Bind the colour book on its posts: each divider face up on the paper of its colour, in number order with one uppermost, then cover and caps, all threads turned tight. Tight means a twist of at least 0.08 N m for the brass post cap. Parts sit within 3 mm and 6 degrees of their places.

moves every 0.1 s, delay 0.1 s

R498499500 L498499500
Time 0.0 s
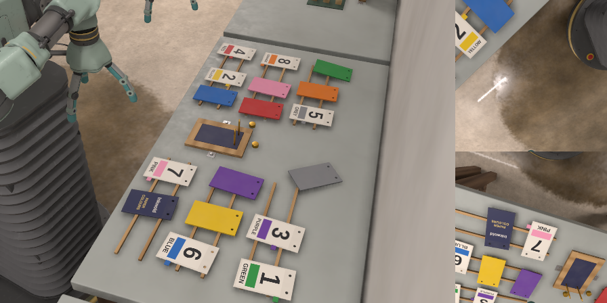C543 R429671477499600500549500587142t500418647i571541647m429541647e397625415 L460663571500600500452500412142t500582647i571459647m429459647e419618627

L499506501
L501517503
L503532507
L505546510
L506556512e508549513
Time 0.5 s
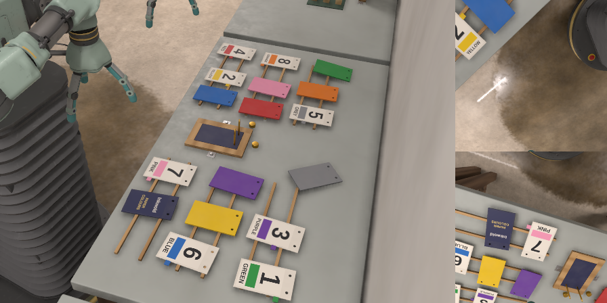C543 R429671477499600500549500587142t500418647i571541647m429541647e397625415 L461669572500600500452500412142t500582647i571459647m429459647e419621628

L507561513e508555512
L507562513e505551510
R499498499 L507562513e500535508
L506561513
L505561513
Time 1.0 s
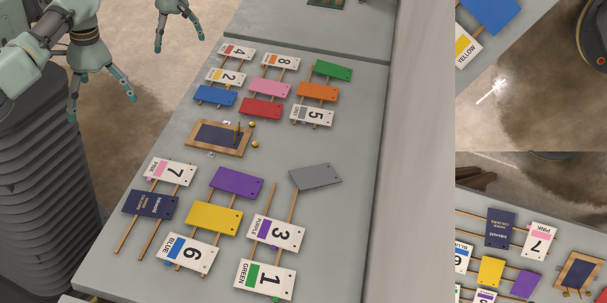C543 R429671477499600500549500587142t500418647i571541647m429541647e397625415 L465695578500600500452500412142t500582647i571459647m429459647e421640633

L504554512
L503543509
L502527506
L500514503
hold
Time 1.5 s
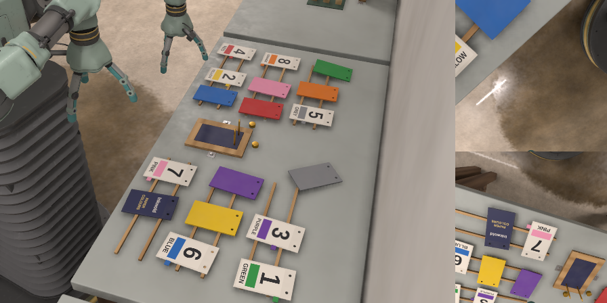C543 R429671477499600500549500587142t500418647i571541647m429541647e397625415 L467711581500600500452500412142t500582647i571459647m429459647e420642633

hold
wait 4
L498497500
hold
hold
hold
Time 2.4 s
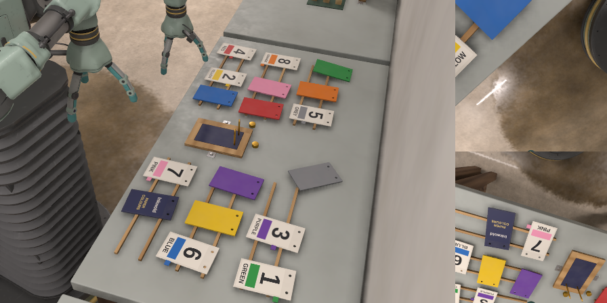C543 R429671477499600500549500587142t500418647i571541647m429541647e397625415 L466712581500600500452500412142t500582647i571459647m429459647e420642634

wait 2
L498500498
L497502495499499500500
L497505491498498501500e505515499
L496508487497497502500e508523498
L496511481496496503500e511530497
L497512475495496503500e515532494
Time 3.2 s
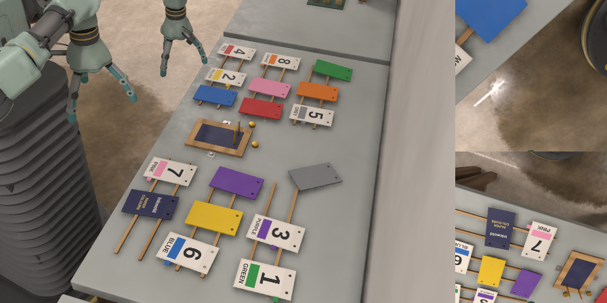C543 R429671477499600500549500587142t500418647i571541647m429541647e397625415 L466714579499600498454498411142t500582647i571459647m429459647e422647633

L497513469495497504500e518535490
L498512463495497504500e524536486
L498510458496498503500e528534481
L499507453497499503500e532531475
L500503450498501502500e536526469
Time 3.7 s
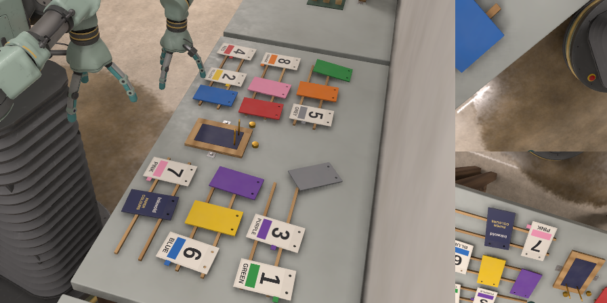C543 R429671477499600500549500587142t500418647i571541647m429541647e397625415 L465719568494599492458490410142t500582647i571459647m429459647e428657630

L501498448500502501500e538520466
L502494449501503500500e539513462
L502490452503503498500e538505461
L503488456504503497500e535498463
L503486461504503496500e532494462
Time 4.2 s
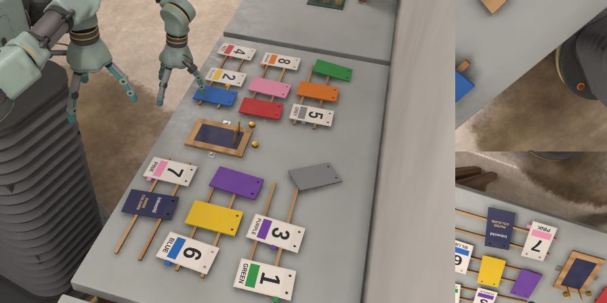C543 R429671477499600500549500587142t500418647i571541647m429541647e397625415 L466719548492599492456489411142t500582647i571459647m429459647e441664617

L503485466505503495500e528490466
L502485471505502495500e524488469
L502486477504502496500e519489474
L501488483503501496500e514491479
L500491489502501498500e509492487
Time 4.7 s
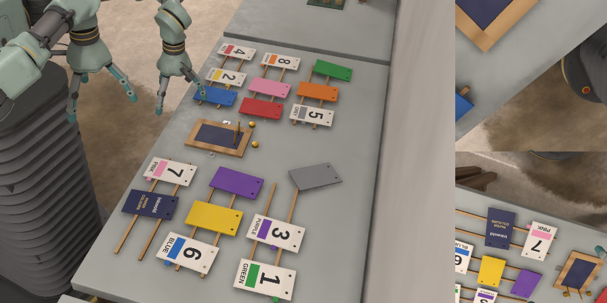C543 R429671477499600500549500587142t500418647i571541647m429541647e397625415 L467714534498600499452498412142t500582647i571459647m429459647e453660603

Le505497492
L499497498501500499500
hold
hold
hold
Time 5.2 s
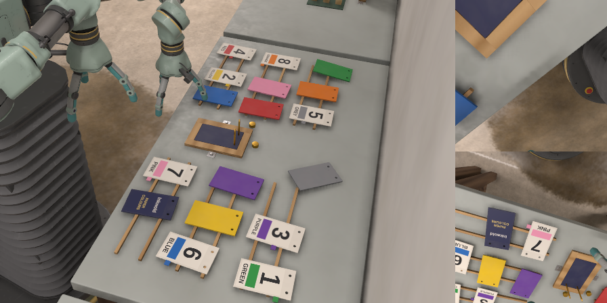C543 R429671477499600500549500587142t500418647i571541647m429541647e397625415 L468712533500600500452500412142t500582647i571459647m429459647e454659601

hold
B502503501
B505511503
B509520506
B514530509
B518539512
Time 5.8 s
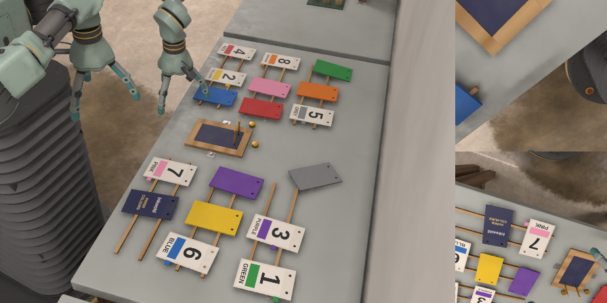C543 R433671480500600500548500588142t500418647i571541647m429541647e405625421 L471712536501600501453501412142t500582647i571459647m429459647e459659607

B522548514
B524554516
B527559518
B528563519
B529566520
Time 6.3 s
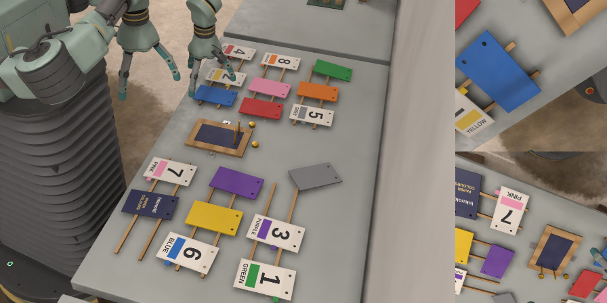C543 R458671503499600500543500590142t500418647i571541647m429541647e434625443 L493712561500600500458500409142t500582647i571459647m429459647e477659632

B530568520
R498499500 B531568521
B530567520
B529564519
B527560518
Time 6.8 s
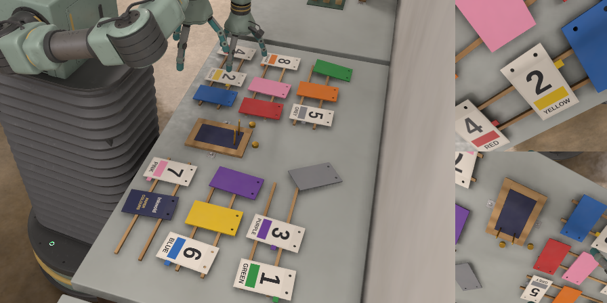C543 R488671534499600500536501593142t500418647i571541647m429541647e467625472 L518713595500600500464500407142t500582647i571459647m429459647e497659664

B524554516
B521547514
B518539512
B514531510
B510522507
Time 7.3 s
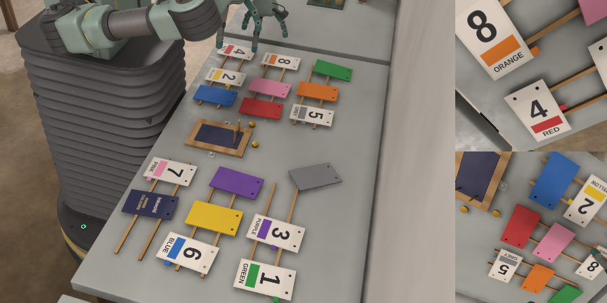C543 R507671558499600500532501595142t500418647i571541647m429541647e488625492 L535713620500600500469500405142t500582647i571459647m429459647e510659686

B506512503
hold
hold
hold
hold
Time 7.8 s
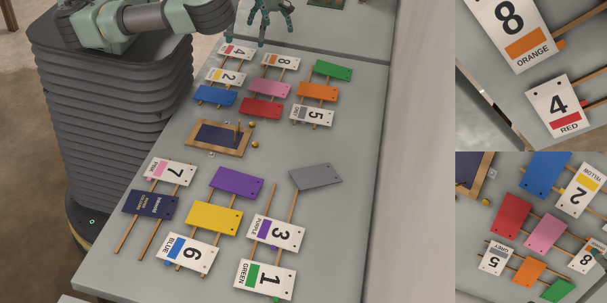C543 R510671561499600500531500595142t500418647i571541647m429541647e491625495 L537712624500600500470500405142t500582647i571459647m429459647e511659688

hold
hold
hold
hold
hold
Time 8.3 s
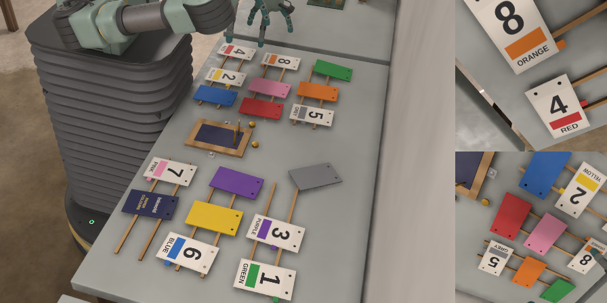C543 R511671562499600500531501595142t500418647i571541647m429541647e491625496 L538713624500600500470500405142t500582647i571459647m429459647e511659689

hold
hold
hold
R493507488t500505500i496498500m504498500 L506502490500483500500t500495500i496503500m504503500
R487516475 L513505479500466500500
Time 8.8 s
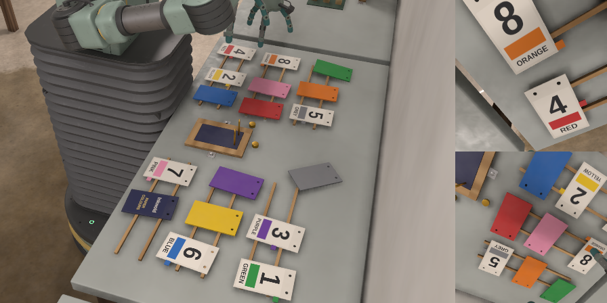C543 R511671562499600500531500595142t500418647i571541647m429541647e491625496 L538712624500600500470500405142t500582647i571459647m429459647e511659689

R480528459t500504500i496498500m504498500 L521508468500447500500t500496500i496502500m504502500
R476535449t500506502i492495503m508495503 L526509462500437500500t500494502i492504503m508504503
R473539444t500501500i499500500m501500500 L528510460501432500500t500499500i499500500m501500500
R471540443500499500500t500505501i492496502m508496502 L529511459501430500500t500496501i492504502m508504502
R471540443t500497499i503502499m497502499 L528511459500430500500t500491502i486508502m514508502
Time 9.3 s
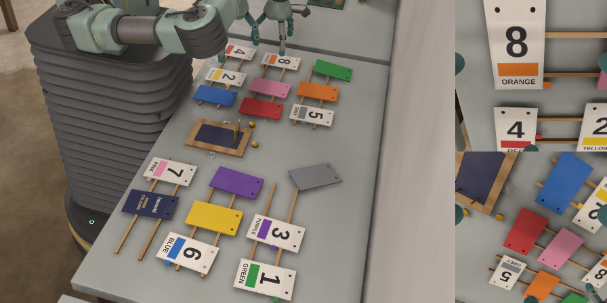C543 R503683546500600500531500595131t500426648i563537648m437537648e485635476 L547716612500600500540501408132t500574648i563463648m437463648e521666674

R471540443t500498499i504502498m497502498 L529511459500429499500t500502499i503498498m497498498
R471540443t500497499i505502498m495502498 L529511459500429499500e519518451
R471541443 L529511459501429499500i510494497m490494497e518512450
R471541443 L528512459501429499500e516506452
R471541443500499500500 L528511459501429499500i502499500m498499500e515500452
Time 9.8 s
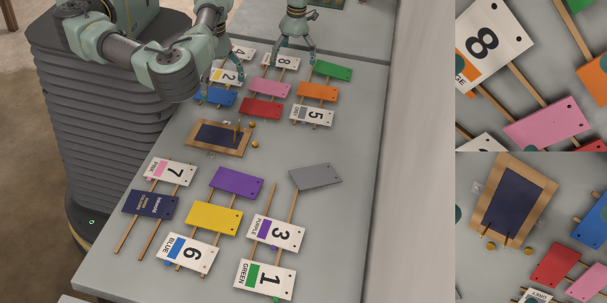C543 R494697526500600500530500595136t500424647i566538647m434538647e473645459 L557720598499600500595501470133t500576647i564463647m436463647e527672660

R472540442 L529511459500429499500e513499451
R473540442 L529511459500429499500e512498448
R473539442 L529511460500429499500e510497447
R473539443 L528511461500431499500e507498447
R469538446 L525509466500439499500
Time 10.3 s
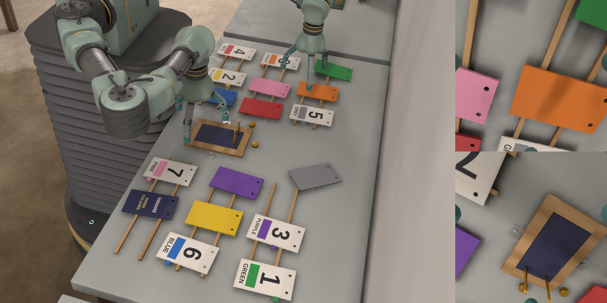C543 R482715501500600501529500596136t500424647i566538647m434538647e443656440 L570726580499600500574500567137t500576646i566462647m434462647e532671637

R465536452 L520507472500450499500
R466529464 L513504483500468499500
R472520476
R482511488
L500499501500498500500
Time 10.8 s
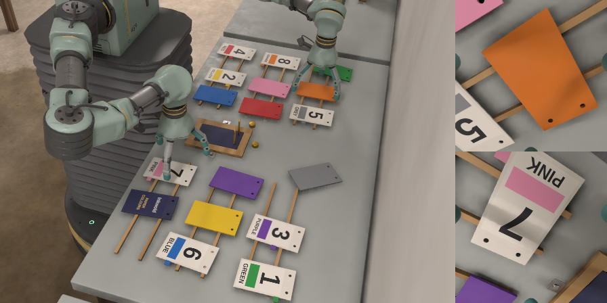C543 R470728485500600501529500596136t500424647i566538647m434538647e421660434 L576729571500600500529500596137t500576646i566462647m434462647e532672626

hold
hold
hold
hold
hold
R499497502 L499499502
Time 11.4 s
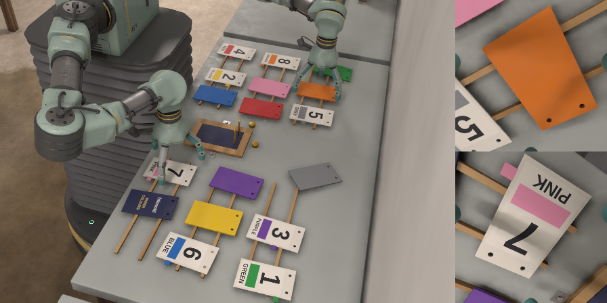C543 R468729484500600500529500596136t500424647i566538647m434538647e420660434 L576729571500600501528500596137t500576646i566462647m434462647e532672626

L500499503
R499497502
hold
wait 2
L498505501499500499500t500490500i493504500m507504500
L497512501t500487500i490506500m510506500
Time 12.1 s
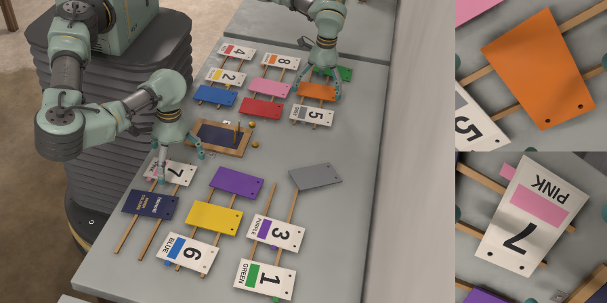C543 R468728484500600500529500596136t500424647i566538647m434538647e420660434 L576729571500600500528500596133t500574647i565462647m435462647e532672626

L496518501t500489500i490506500m510506500
L497520501t500494500i491506500m509506500
L498515501t500496500i496502500m504502500
L499510501t500496500i496502500m504502500
Li500500499m500500499
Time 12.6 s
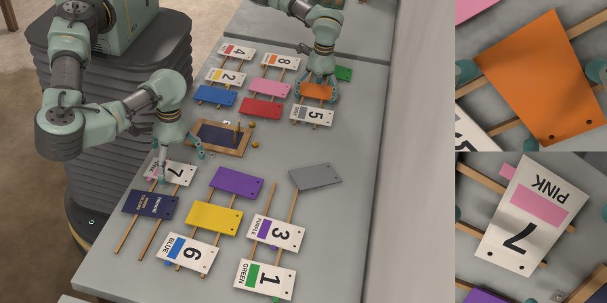C543 R468728484500600500529500596136t500424647i566538647m434538647e420660434 L576735571500600500528500596107t500561647i553469647m447469647e532676627

Lt500502500i494504500m506504500
Lt500500501i491505500m509505500
hold
Lt500493500i491505500m509505500
Lt500492500m505504500
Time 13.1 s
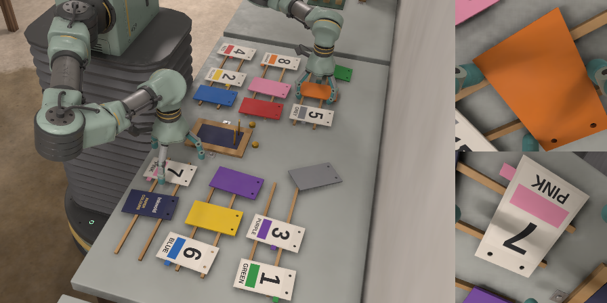C543 R468728484500600500529500596136t500424647i566538647m434538647e420660434 L576736571500600500528500596096t500562647i547472647m456473647e531677627

Lt500494500i495504500m501503500
Lt500496500i496504500m499503500
Lt500497500i498504500m498502500
Lt500497500
L500498501t500497500i499503500
L498495500t500497500i499502500m499501500
L490486496t500498500
L479477489
L463473479e504485500
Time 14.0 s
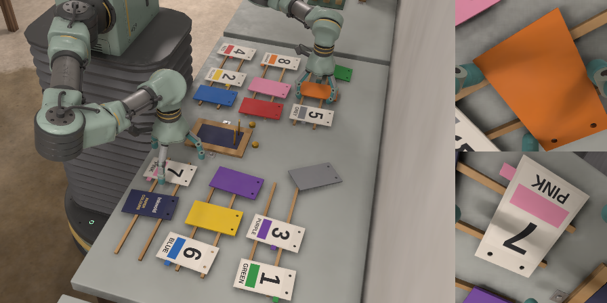C543 R468728484500600500529500596136t500424647i566538647m434538647e420660434 L575735571500600500528500596097t500562647i547473647m455473647e531676627

L449474471i499501500e503485499
L439476465
L435478463500501501500
L434479462
L434479463
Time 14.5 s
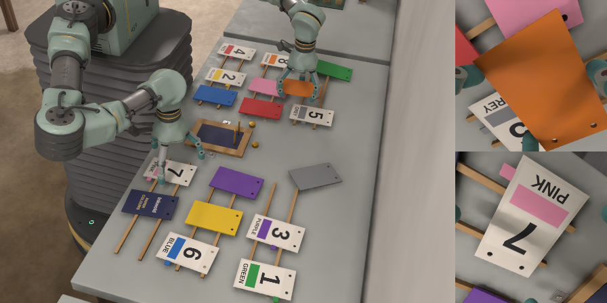C543 R468728484500600500529500596136t500424647i566538647m434538647e420660434 L557726560501600500528500596097t500562646i546472647m455473647e533672626

L434479463
L434479462
L433482462500501500500e496492459
L433485461e494492456
L433491461
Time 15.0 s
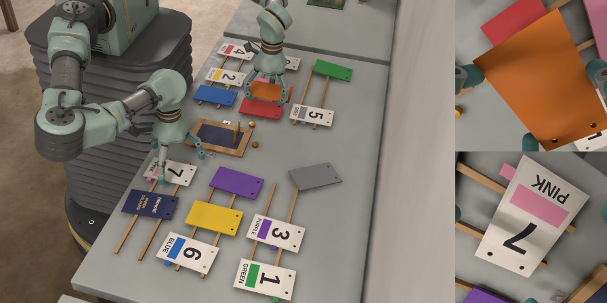C543 R468728484500600500529500596136t500424647i566538647m434538647e420660434 L529718543501600500529500596097t500562646i546472647m455473647e531669611

L432495461
L432498461500501501500
L432499461
L433499461
L436500463
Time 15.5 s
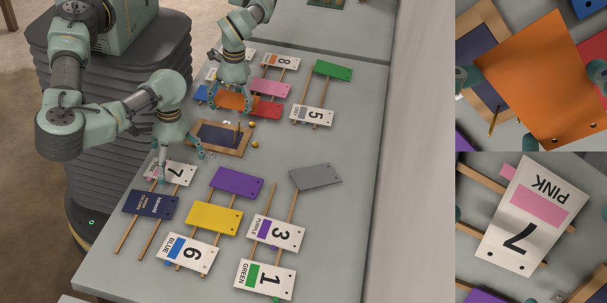C543 R468728484500600500529500596136t500424647i566538647m434538647e421660434 L505716530500600500530500596097t500562646i546472647m455473647e527670595

L449504471
L465509481
L481509491
hold
hold
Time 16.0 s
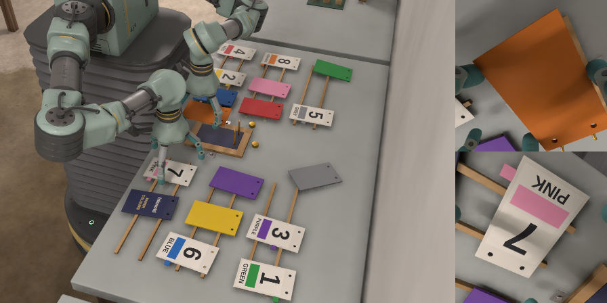C543 R468728484500600500529500596136t500424647i566538647m434538647e421660434 L487719519500600500530500595097t500562646i546472647m455473647e518673580

hold
hold
R500506504500499499500t500510500i493496500m507496500 L512499497499501500500
R501514507t500513500i490494500m510494500 L523500493
R501520508t500511500i490494500m510494500 L531501491
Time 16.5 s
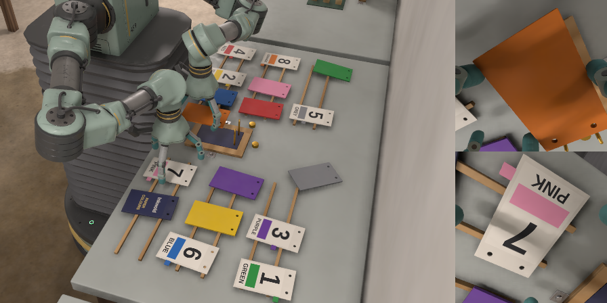C543 R468729485500600500529500596126t500429647i562536647m438536647e421660434 L487719518500600500530500595097t500562646i546472647m455473647e518673580

R501521505t500506500i490495500m510495500 L529501492
R500516503t500504500i496498500m504498500 L520500495
R499510501t500504500i496498500m504498500 L510499497
Rt500501500i499499500m501500500 L503501499
Rt500498500i493496500m507496500 L500503501
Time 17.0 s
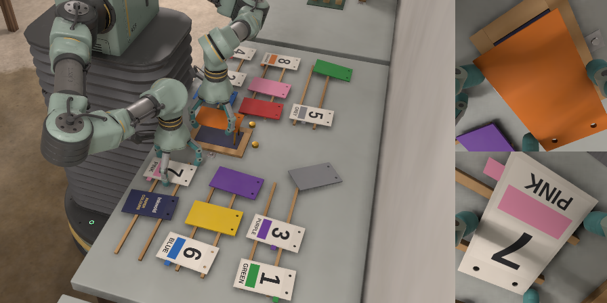C543 R469736486500600500528500596104t500439647i552530647m448530647e423664435 L496720515500600499531501595097t500562646i546472647m455473647e519672581

Rt500500501i491495500m509495500 L499507501
Rm508495500 L499508502
Rt500507500i492495500m508495500 L499506501
Ri495496500m505496500 L499503501
Ri498497500m502497500
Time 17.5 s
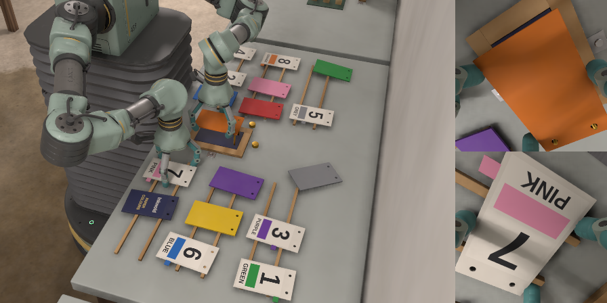C543 R469736486500600500528500596093t500438647i543527647m457527647e423664435 L496723515500600499531501595097t500562646i546472647m455473647e519674581

Rt500505500i500497500m500497500
Rt500504500i501497500m499497500
Ri501498500m499498500
Rt500503500
hold
R499494501 L500504501
R499485501i500499500m500499500 L499513502
R499471501t500503500 L499522502
R500457502499501500500 L499527502
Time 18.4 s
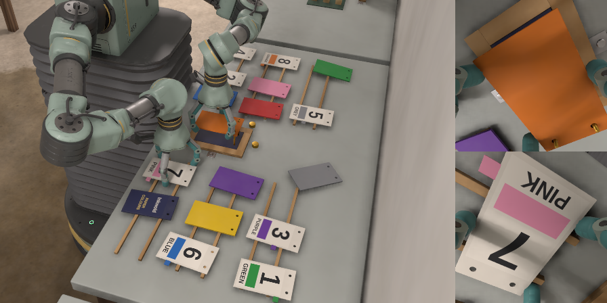C543 R469734486500600500528500596095t500438646i545527647m455527647e422663435 L496725515500600499531501595097t500562646i546472647m455473647e518676581

R499451502 L500525502
R499453502 L500518501
R499465501500501500500 L500510501
R499479501
hold
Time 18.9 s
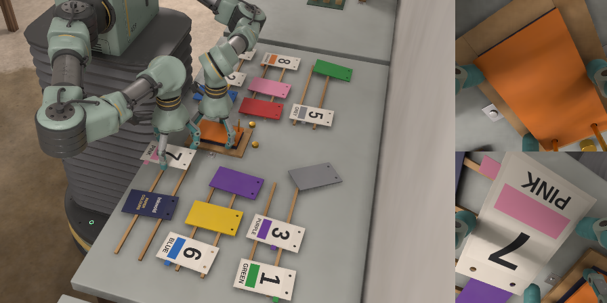C543 R469719486501600500529500596095t500438646i545527647m455527647e422657434 L496733515500600499531501595097t500562646i546472647m455473647e517681582

hold
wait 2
L499498501t500499500i500501500m499500500
L499495501t500499500i500500501m500500501
L499481501t500502500i501499500m499499500
L500466502t500503500i503499500m498499500
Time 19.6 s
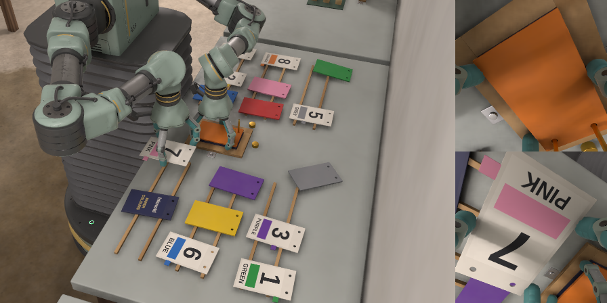C543 R469717486501600500530500595095t500438646i545527647m455527647e422656434 L496733515500600499531501595098t500562646i547472647m454473647e517680582

L503452508t500504500i504498500m496498500
L508448518t500504500i507496500m491496500
L517460535t500501500i506497500
L526476550t500498500e524490545
L532490561
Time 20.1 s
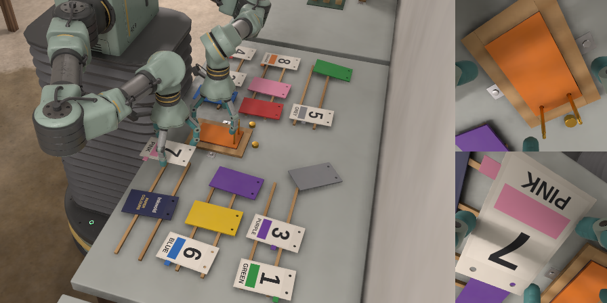C543 R469717486501600500530500595095t500438646i545527647m455527647e422656434 L499718520500600499531501595112t500567646i554468647m446469647e524670588

L535496566t500498500
L535500567
L534503567
L534506567501499500500
L534508567
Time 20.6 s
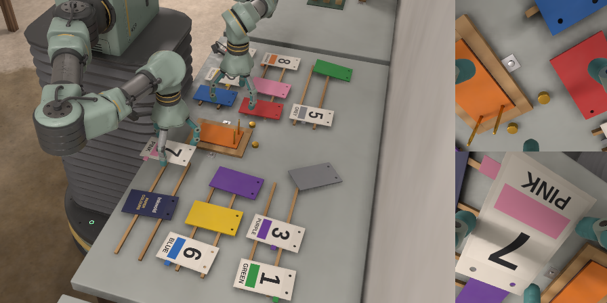C543 R469717486501600500530500595095t500438646i545527647m455527647e422656434 L513717545500600499531501595111t500564646i554468647m445468647e532671615

L535509567
L534509567
L534509566
L534509566500499499500
L535509566
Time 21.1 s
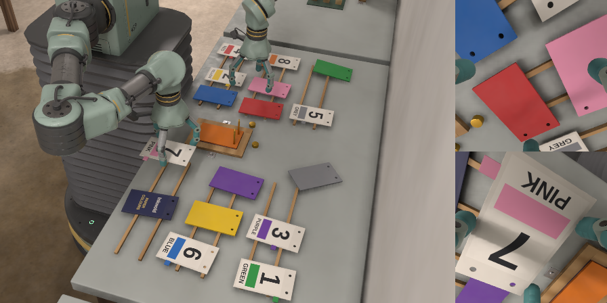C543 R469717486501600500530500595095t500438646i545527647m455527647e421656434 L527721571500600499530501595111t500564646i554468647m445468647e531671643

L535509567
L535509567
L534509566500499500500
L534509565
L532508562
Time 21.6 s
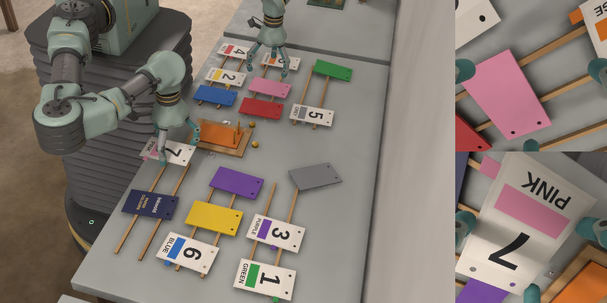C543 R469717486501600500530500595095t500438646i545527647m455527647e421656434 L541725596500600499529501596111t500564646i554468647m445468647e524670667

L526506551
L519504537
L510502521
hold
hold
